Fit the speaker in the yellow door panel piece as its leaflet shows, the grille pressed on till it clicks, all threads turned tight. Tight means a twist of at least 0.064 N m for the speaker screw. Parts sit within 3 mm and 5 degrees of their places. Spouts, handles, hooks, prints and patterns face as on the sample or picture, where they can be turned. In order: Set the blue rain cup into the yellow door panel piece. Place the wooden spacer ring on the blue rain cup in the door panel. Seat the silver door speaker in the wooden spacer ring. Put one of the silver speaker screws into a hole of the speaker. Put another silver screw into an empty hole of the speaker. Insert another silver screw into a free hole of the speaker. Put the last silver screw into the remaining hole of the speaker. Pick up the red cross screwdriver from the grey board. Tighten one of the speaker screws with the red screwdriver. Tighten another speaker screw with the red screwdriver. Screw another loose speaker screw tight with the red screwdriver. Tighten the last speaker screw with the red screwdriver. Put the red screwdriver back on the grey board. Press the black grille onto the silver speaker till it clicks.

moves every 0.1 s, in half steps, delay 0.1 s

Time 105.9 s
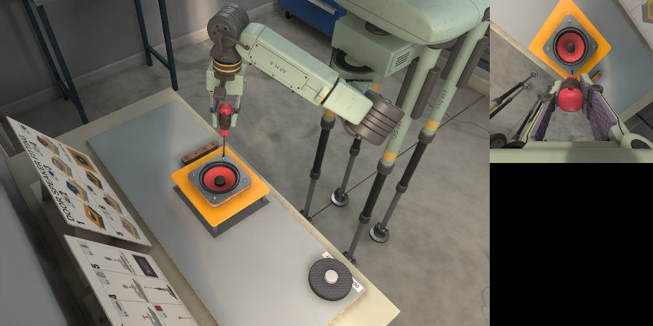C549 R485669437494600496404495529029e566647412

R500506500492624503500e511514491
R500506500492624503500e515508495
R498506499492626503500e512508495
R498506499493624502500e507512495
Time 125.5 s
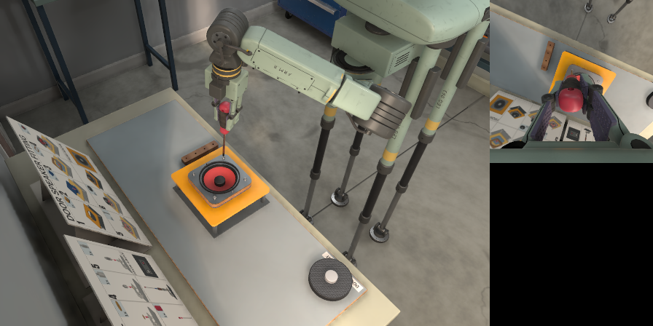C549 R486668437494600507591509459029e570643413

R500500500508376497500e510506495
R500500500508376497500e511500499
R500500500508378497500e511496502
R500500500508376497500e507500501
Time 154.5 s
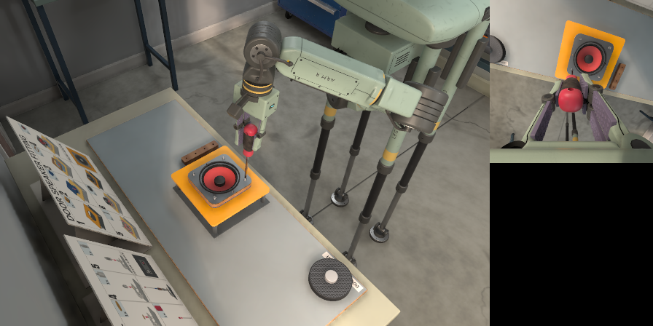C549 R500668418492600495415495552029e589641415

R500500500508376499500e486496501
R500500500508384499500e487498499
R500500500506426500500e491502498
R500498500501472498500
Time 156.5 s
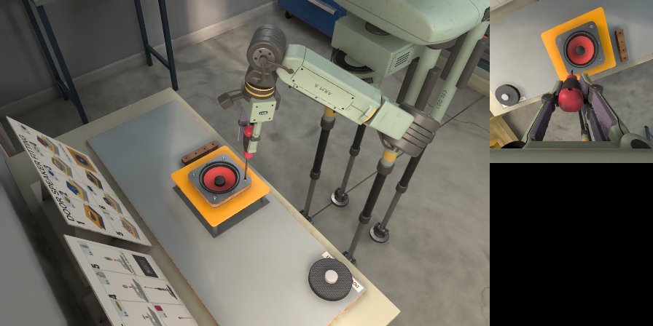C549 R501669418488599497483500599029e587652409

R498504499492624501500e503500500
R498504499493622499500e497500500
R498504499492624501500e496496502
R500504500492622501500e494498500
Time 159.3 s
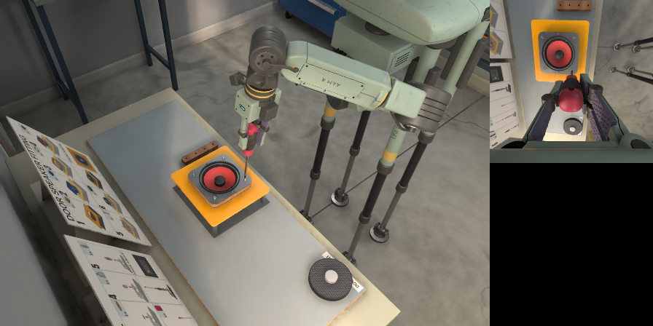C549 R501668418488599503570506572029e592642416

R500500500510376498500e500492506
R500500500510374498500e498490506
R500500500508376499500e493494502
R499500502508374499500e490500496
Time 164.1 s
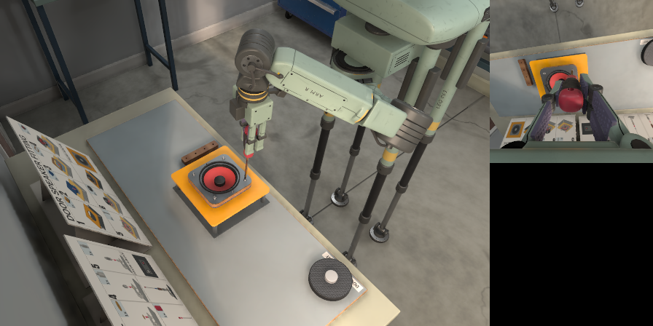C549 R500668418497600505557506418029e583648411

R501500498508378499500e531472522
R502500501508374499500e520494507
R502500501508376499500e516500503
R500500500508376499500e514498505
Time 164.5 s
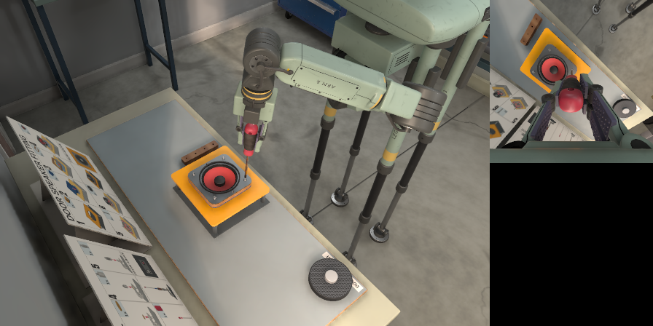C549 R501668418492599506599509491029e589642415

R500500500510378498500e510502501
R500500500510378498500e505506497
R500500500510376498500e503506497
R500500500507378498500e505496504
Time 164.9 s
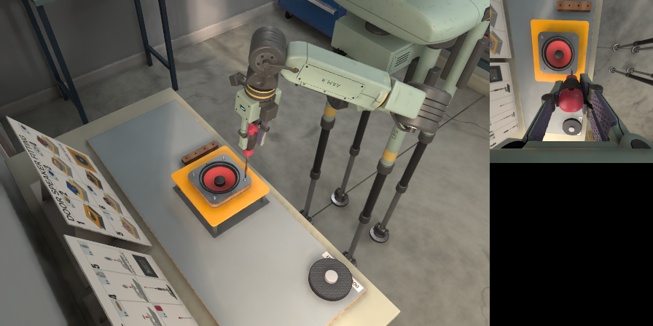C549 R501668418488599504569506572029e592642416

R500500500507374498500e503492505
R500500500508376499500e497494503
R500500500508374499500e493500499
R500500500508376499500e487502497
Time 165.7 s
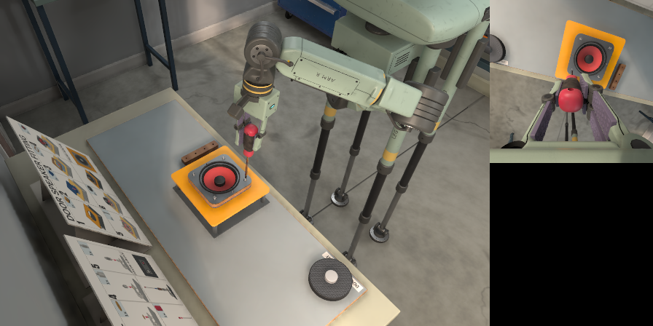C549 R501668418492600495414495552029e589641416

R500500500508374499500e486500498
R500500500508382499500e487500497
R500500500506424500500
Re496502499
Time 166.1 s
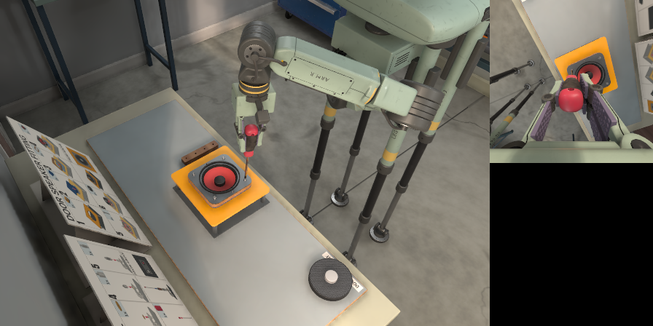C549 R501668418496600496406495467029e587641416

R500498500500496500500
hold
R500500500
R500508500
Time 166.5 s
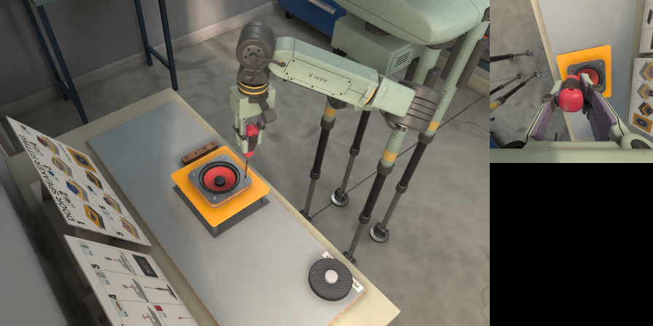C549 R500668418497600496410496456029e586641415

R500514500500506500500
R500510500497548500500
R502504501494594500500
R500504500492618501500
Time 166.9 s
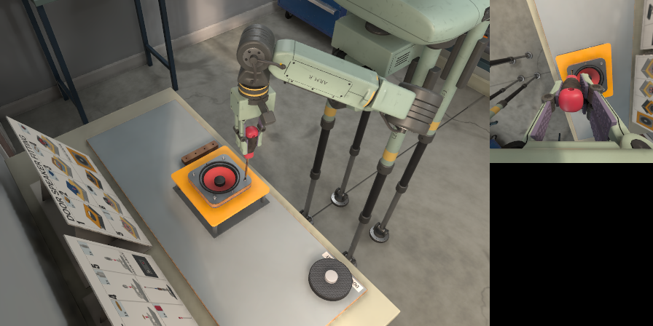C549 R501670418496600496406495467029e586643414

R500504500492624501500e496540478
R500504500492624501500e504522490
R500504500492626501500e510514495
R501504498493624499500e513508498
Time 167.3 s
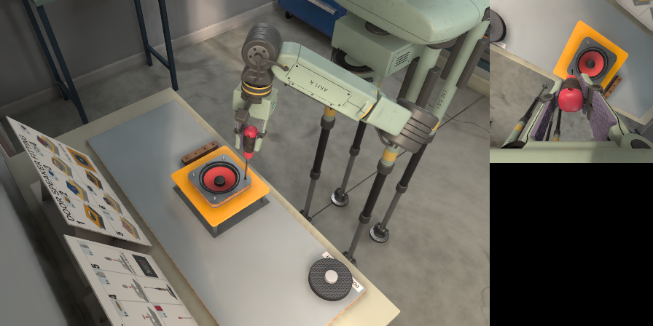C549 R500670418491599494414495550029e586650410

R500504500493624499500e505512494
R500504500492622501500e501516493
R500504500492624501500e504508498
R501504498492624501500e503504500
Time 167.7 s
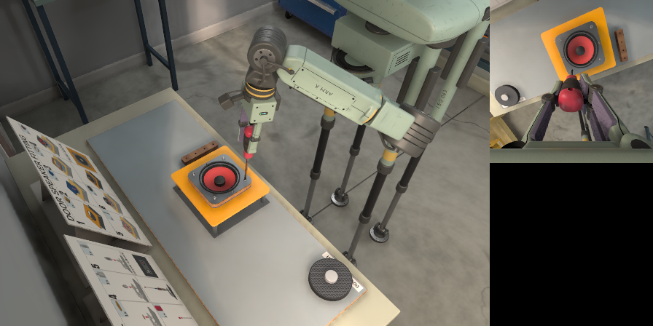C549 R501670418487599498483500599029e587653409

R500504500492622501500e500500500
R500504500492624501500e496500499
R500504500492624501500e494496500
R500504500492624501500e493498499
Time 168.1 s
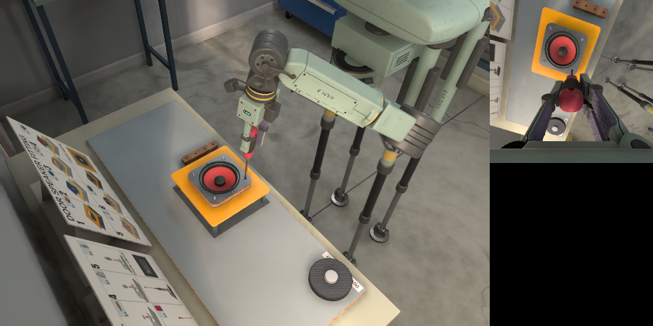C549 R501670418487599503565506575029e587653409

R498504499492622501500e487502497
R498504499492624501500e487498499
R500504500492624501500e490494502
R500504500492624501500e489496501
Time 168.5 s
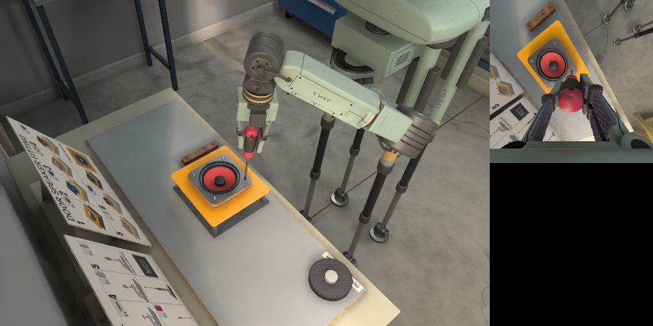C549 R501670418491599506600509497029e585652409

R500504500492626501500e487496499
R500504500492624501500e490492502
R500504500492614501500e490500499
R500504500494576500500
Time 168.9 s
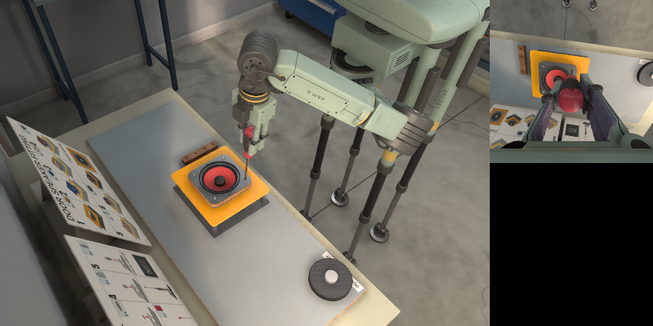C549 R501670418496600505562507421029e583651409

R498504499498530499500
hold
R500504500500502500500
hold
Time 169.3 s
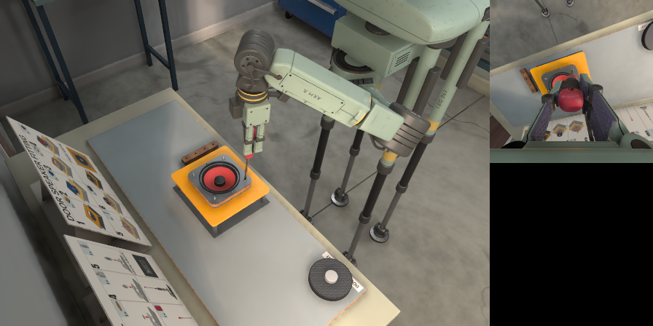C549 R501670418498600504532504405029e581652409

R500502500500494500500
R500492500504460498500
R500484500507420498500e521460521
R500484500508392499500e532450530
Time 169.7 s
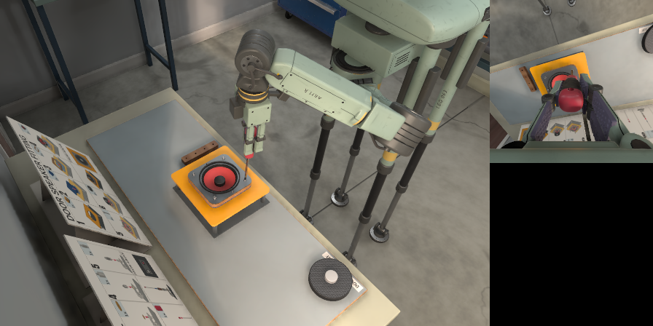C549 R501669418498600504542505409029e582651409

R500492500507382501500e536450534
R501498498508376499500e530470523
R501500498508378499500e519494506
R500500500508376499500e516498503
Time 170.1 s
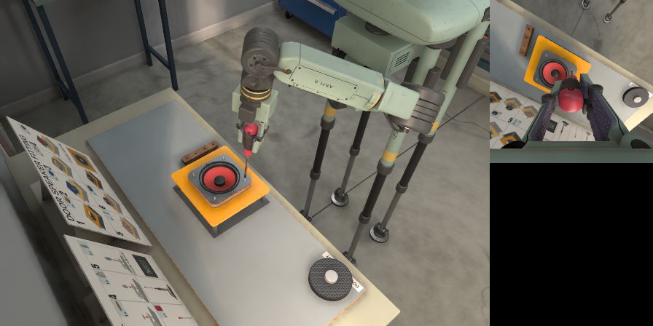C549 R501667418493600506595509469029e588641415

R500500500510376498500e514498505
R502500501510374498500e510502501
R500500500508374499500e507506498
R500500500508374499500e503506497
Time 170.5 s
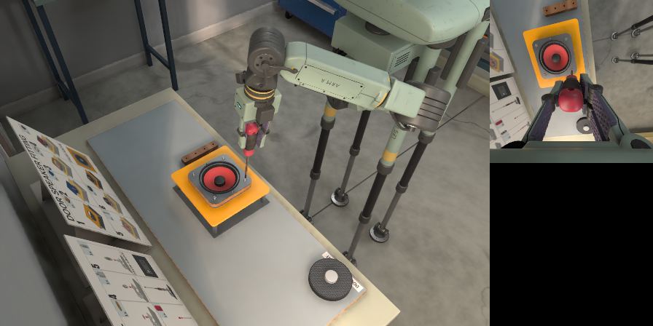C549 R501668418489599505584507554029e591642416

R500500500510376498500e500506497
R500500500510376498500e500494503
R500500500508376499500e500490506
R502500501507376498500e496494502
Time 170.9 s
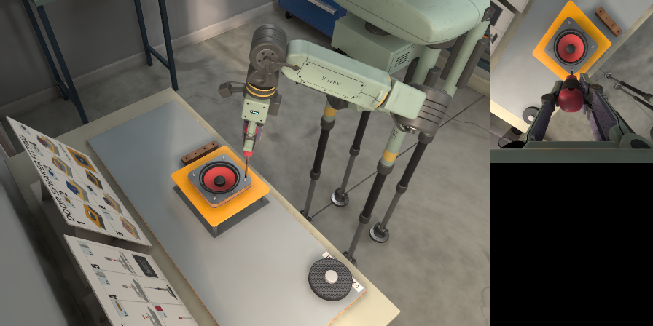C549 R501668418488599500509501600029e592642416

R500500500508378499500e489502498
R499500502510376498500e486502495
R500500500510376498500e483502496
R500500500508374499500e486494501
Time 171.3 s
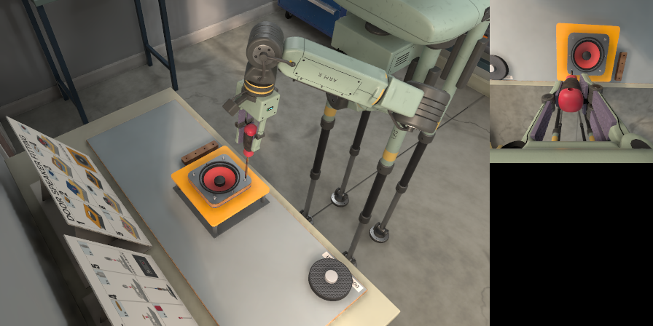C549 R501668418490599496429496570029e590642416

R500502500508376499500e487492502
R500500500508376499500e486494501
R500500500507384498500e486498498
R500500500504426498500
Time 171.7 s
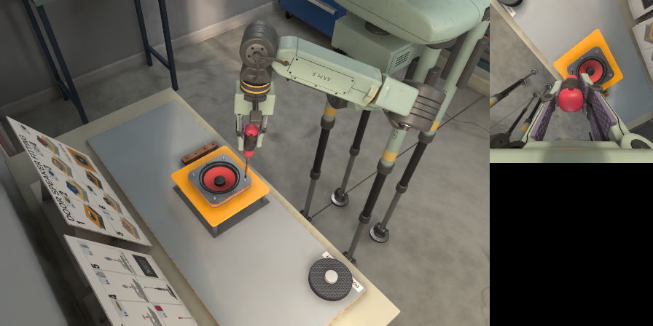C549 R501668418495600496401495487029e588641416

R500498500503472500500
hold
Re498506496
hold
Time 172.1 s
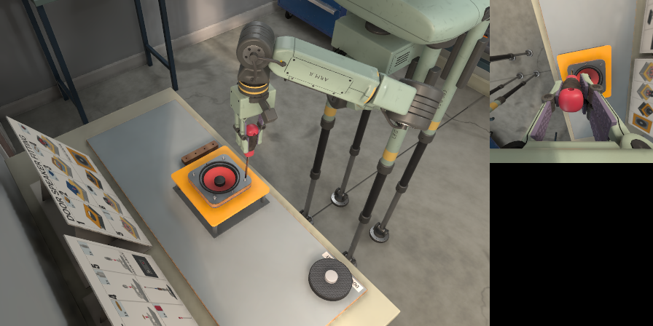C549 R501668418497600497411496455029e587640416

hold
R499508502
R499516502500508500500
R499514502497548500500
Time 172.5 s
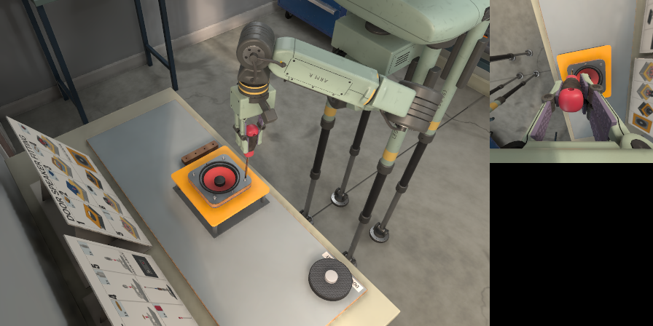C549 R501669418497600497411496455029e586641415

R499506502494594500500
R500506500492618501500
R500506500493624502500e497540479
R500506500493626502500e506524490
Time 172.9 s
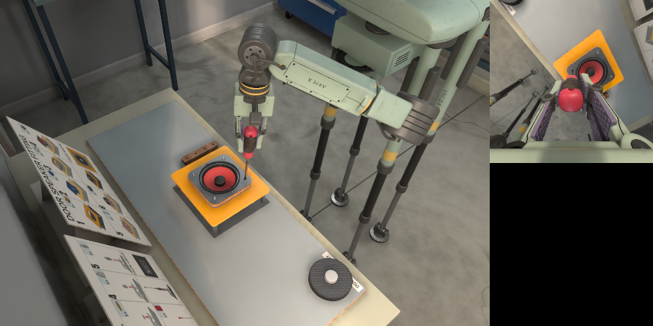C549 R500670418494600494400495508029e585647411

R500506500493622499500e508518494
R500506500493622499500e510514495
R500506500493624499500e505514494
R501506498493626499500e505514494
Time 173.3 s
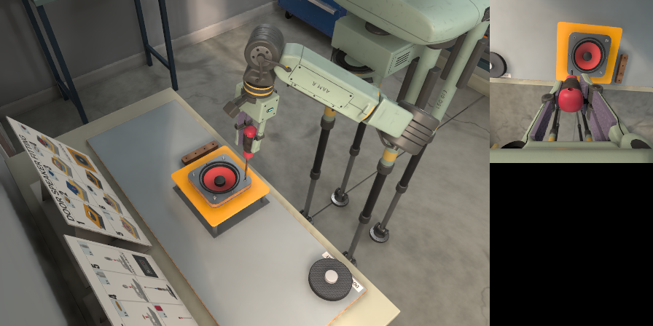C549 R500670418489599495442498582029e586651410

R500506500493618499500e508504499
R500506500494592500500e506502500
R500500500503472500500e498502499
hold
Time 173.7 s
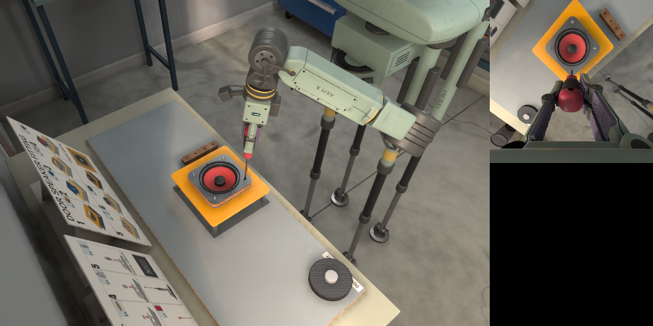C549 R501670418487599499518503598029e588652409

hold
R500500500500500500500
hold
R500500500500504500500
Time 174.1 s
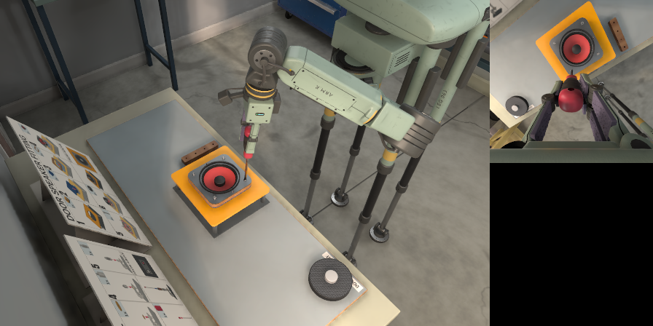C549 R500670418487599498492501600029e587652409

R500504500500514500500
R500506500497528500500e506498502
R500506500497542500500e507494504
R498506499497546500500
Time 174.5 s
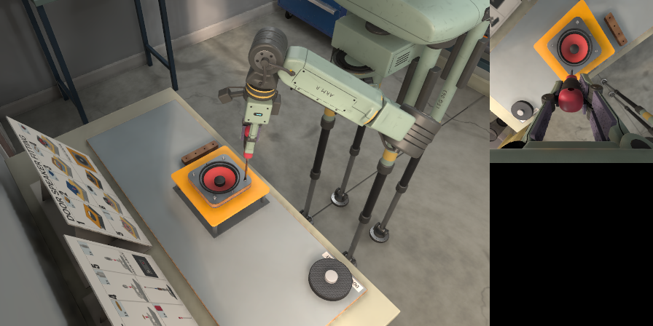C549 R501670418487599499506502600029e587653409

R498506499498530499500
hold
hold
R500498500500490500500
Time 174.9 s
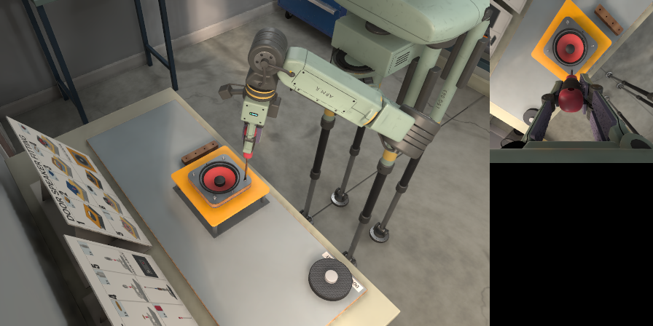C549 R500670418487599500523503597029e587653409

R498492499503478500500
R500486500503482500500
R500484500500490500500
R498490499500488500500
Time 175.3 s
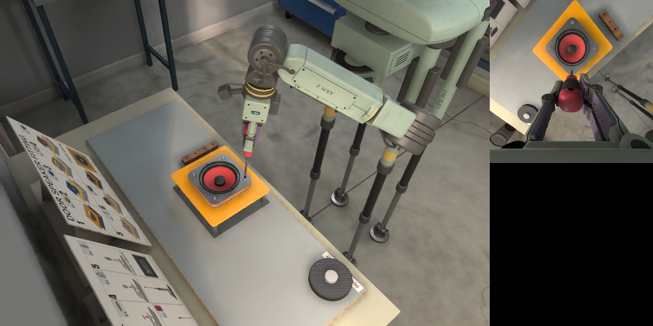C549 R500668418487599500512502599029e587651410

R494494495502476501500
R488498489503452503500
R482498484504428501500
R477498480506410502500
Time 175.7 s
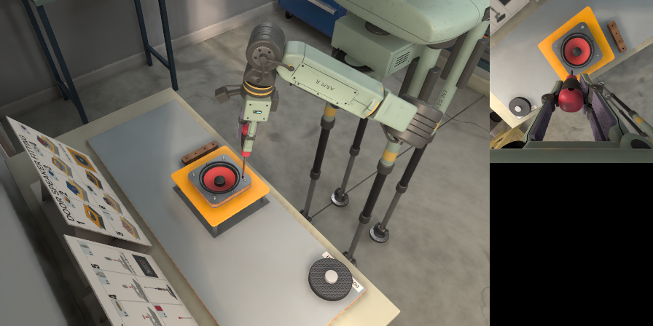C549 R499667417487599498487500599029e587648411

R474498478506402502500e482476511
R473500476506398502500e472490502
R472500478509400502500e466500497
R473498479509398502500e467494501
